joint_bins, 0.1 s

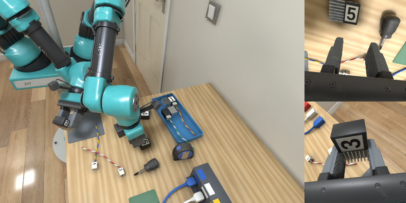R joints -38 55 116 -105 70 -19, 610 98 124, 79 -40 -47, -52 -84 -15, 39. L joints -2 45 88 -36 57 -54, 699 312 101, -4 18 -98, 98 19 -1, 40. Camera 1074 248 652, -68 21 -70, 25 97 5

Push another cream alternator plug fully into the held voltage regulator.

128 128 128 128 128 128 79 126 133 121 133 129 91 109
